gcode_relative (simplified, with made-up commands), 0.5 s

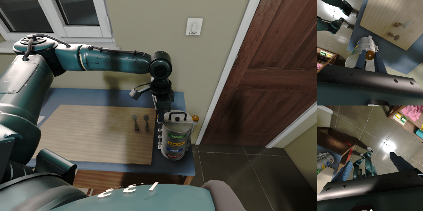R 280 -381 380, 0 1 -100, -48 -88 -1, 110. L 414 157 248, 0 0 -100, 83 55 0, 24. Base. Head 23 43. Camera 105 32 613, 67 29 -68, 39 -92 0

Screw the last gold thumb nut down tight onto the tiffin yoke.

T2 G91 G1 X0.0 Y0.0 Z0.0 A0.0 B0.0 C0.2 S39.5
